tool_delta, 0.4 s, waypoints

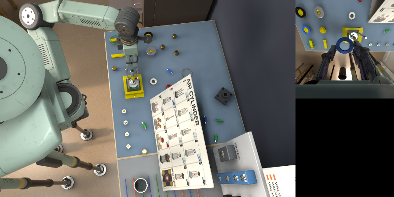R -50 904 494, 1 100 1, 14 1 -99, 48. Base. Camera 1938, 2 95 33, 100 -2 0

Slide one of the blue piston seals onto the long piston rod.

R492547503500499484494 B500500500
